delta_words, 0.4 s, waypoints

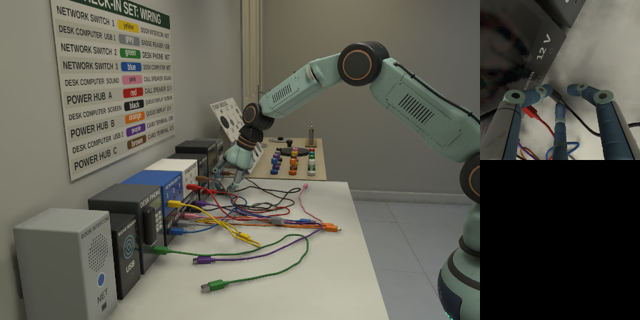R -51 359 1180, -42 91 7, 89 42 -17, 28, tips 0 -22 147, 19 11 146, -19 12 147. Base. Camera 381, 0 22 98, 100 1 0

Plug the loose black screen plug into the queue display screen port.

R left 3 up 8 near 14 tipaway 0 close 2t500501500i500500500m502498499 B500500500
